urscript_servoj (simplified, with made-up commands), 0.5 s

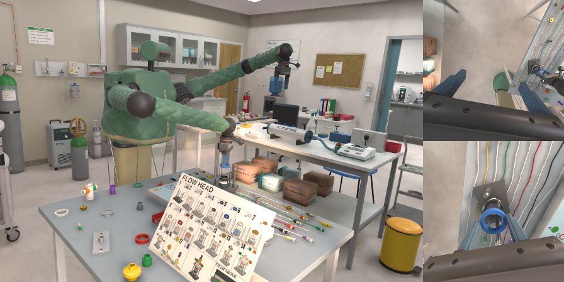R joints 94 27 -106 110 -92 75 -119, 678 28 143, 0 0 -100, 38 -93 0, 51. L joints 135 57 -118 96 114 -99 35, 743 433 547, 0 0 -100, 0 -100 0, 110. Torso joints 754. Base. Camera 1641 -1220 642, -63 74 -23, 75 66 5
right: servoj([1.6449, 0.4633, -1.8429, 1.9161, -1.5976, 1.3151, -2.0819])
right: rq_move(136)
left: servoj([2.3643, 1.0023, -2.0575, 1.6786, 1.9856, -1.7266, 0.6076])
left: rq_move(0)
set_torso([0.754])
set_base([0.000, 0.000, 0.0000])

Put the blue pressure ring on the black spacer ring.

right: servoj([1.5941, 0.4482, -1.8883, 1.8898, -1.6594, 1.2633, -2.0769])
right: rq_move(148)
left: servoj([2.3640, 1.0029, -2.0577, 1.6799, 1.9852, -1.7259, 0.6080])
set_base([0.000, 0.000, 0.0003])
